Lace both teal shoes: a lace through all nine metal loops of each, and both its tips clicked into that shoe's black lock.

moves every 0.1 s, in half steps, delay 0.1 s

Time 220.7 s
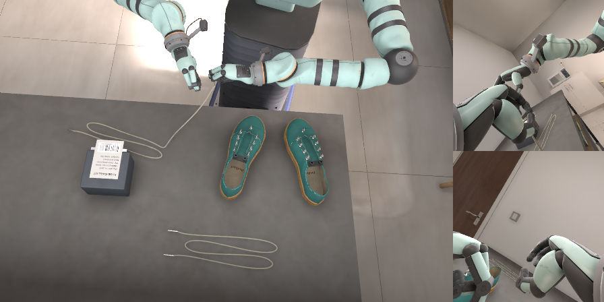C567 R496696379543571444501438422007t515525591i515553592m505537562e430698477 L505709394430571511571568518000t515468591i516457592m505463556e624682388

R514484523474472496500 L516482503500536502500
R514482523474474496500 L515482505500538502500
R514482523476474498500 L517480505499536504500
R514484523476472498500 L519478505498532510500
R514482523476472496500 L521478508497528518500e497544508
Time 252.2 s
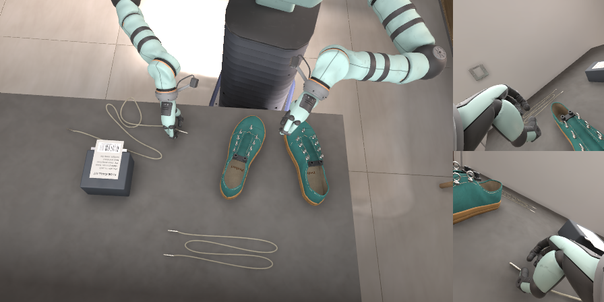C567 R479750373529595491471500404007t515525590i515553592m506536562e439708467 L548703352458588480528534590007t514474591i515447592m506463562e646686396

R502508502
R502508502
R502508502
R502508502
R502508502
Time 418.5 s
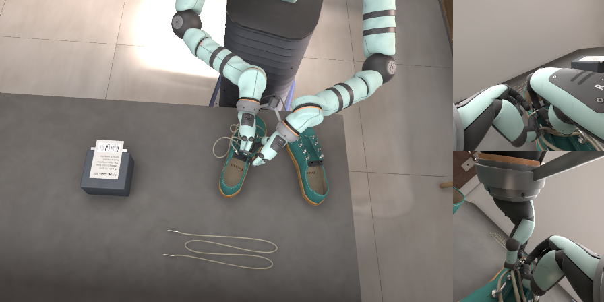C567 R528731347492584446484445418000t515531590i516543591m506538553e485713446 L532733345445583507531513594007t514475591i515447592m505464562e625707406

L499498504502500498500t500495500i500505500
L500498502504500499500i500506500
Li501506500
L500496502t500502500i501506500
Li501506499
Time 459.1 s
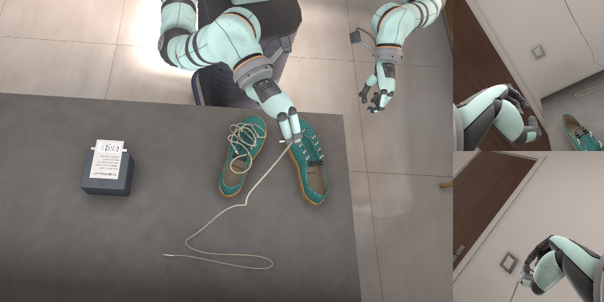C567 R538629312544571444513434426000t514531591i516543592m506537557e483671391 L598685359473588461480534592007t515475590i515446592m505464562e656682445

R559414524489494494500
R557414522491494494500
R555418522491494494500
R541438519492496497500
R528456515494498497500
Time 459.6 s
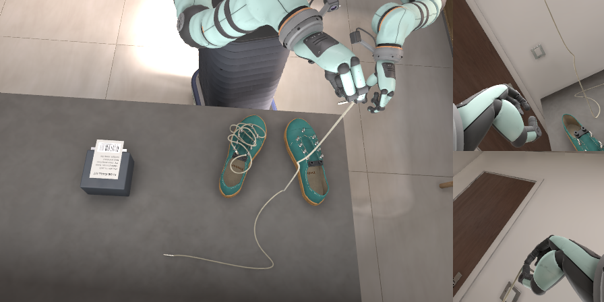C567 R554607317550564441514427433000t514532591i516543592m506537557e495654392 L598685359473588461480534592007t515475590i515446592m505464562e656682445

R511476508
hold
R496496501498500500500
hold
R497498504
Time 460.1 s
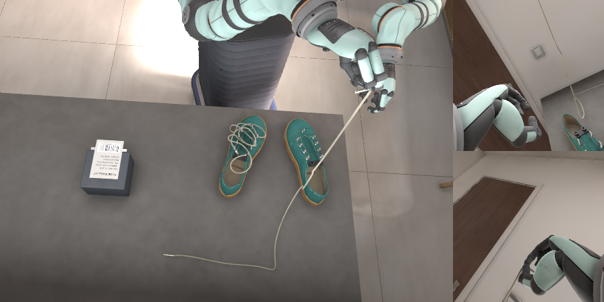C567 R557603318551562440514426435000t514532591i516543592m506537557e498650393 L598685359473588461480534592007t515475590i515446592m505464562e656682445

hold
hold
R495498503 L498496502
R493498503 L496496501
hold
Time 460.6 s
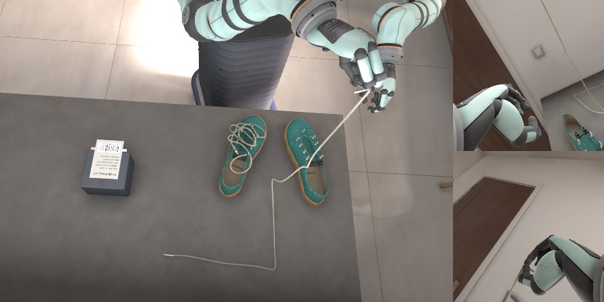C567 R557603318551562440514425435000t514532591i516543592m506537557e498650393 L598685359473588461480534592007t515475590i515446592m505464562e656682445

hold
L497496504
hold
hold
hold
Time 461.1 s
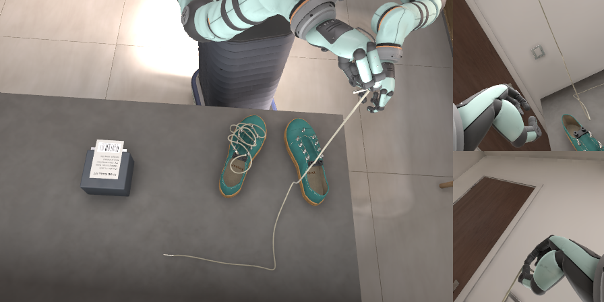C567 R556603318551562440514425435000t514532591i516543592m506537557e498650393 L597685359473588461480534592007t515475590i515446592m505464562e655682445

hold
hold
R497510518493494495500
R495524532486488489500
R491532539480482486500
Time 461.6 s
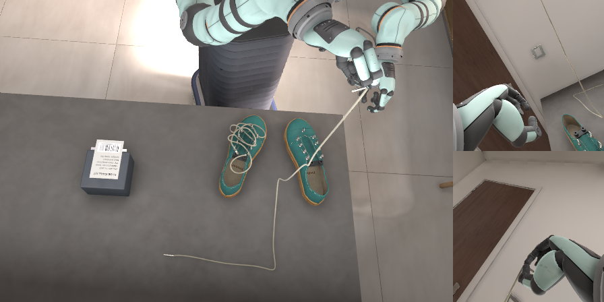C567 R556605321555557439514422439000t514532591i516543592m506537557e495658391 L597685359473588461480534592007t515475590i515446592m505464562e655682445

R493538543476480484500 L496496501498502500500
R494540546477480482500 L492496509491510503500
R494540548476478484500i501496498 L491496517481518505500
R496540548476478484500m500500499 L490496521476524508500
R496540548476478484500t501504498i501496497 L488498520476526508500
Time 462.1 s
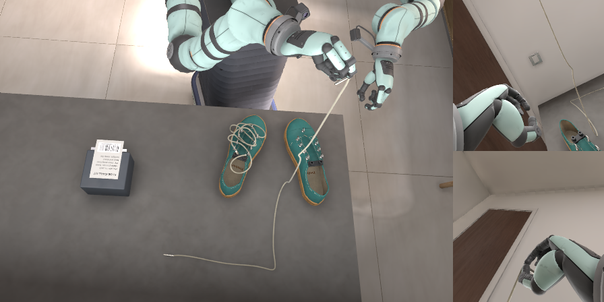C567 R555616333573533441510409461000t514531591i516543592m506537557e486682393 L595684361465582455490544589007t515475590i515446592m505464562e658687450

R496540546474478483500 L489498518474524508500
R497540544475478481500m500500499 L489498518474524508500
R497540544477478482500 L487498518474526508500
R497540544476478484500 L487498516474526508500
R497540544474478483500 L487498516476526508500
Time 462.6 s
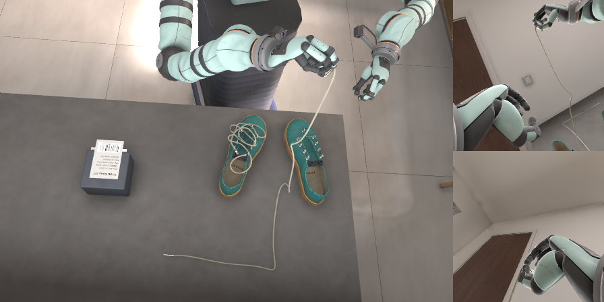C567 R555627345587509452501401484000t515532591i516543592m506537555e475698399 L592684365448568447506564576007t515475590i515446592m505464562e661694460

R497540544475480481500 L487498518476526508500
R495540544477480482500 L487496518474526508500
R497542542476478484500 L487498518474526508500
R499544542476476486500 L487498516476524508500
R499546542476476488500 L489498514476524508500
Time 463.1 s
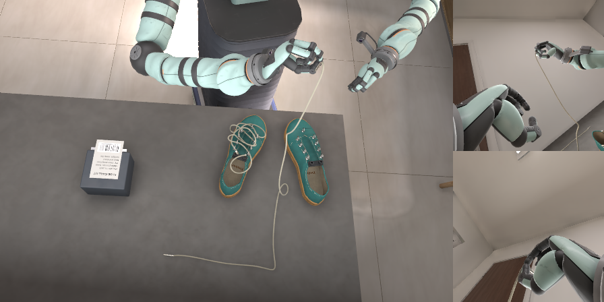C567 R555638356594485469486401505000t515532590i516543592m506537555e459695401 L588683370432551448518581556007t515475590i515446592m505464562e666686463

R500552545477474494500 L491496517476526508500
R502558549477472502500 L489496518476526508500
R502560549478472508500 L487496518476526508500
R502560547480472513500 L487496516476526508500
R502560547480472513500 L485498516474526508500
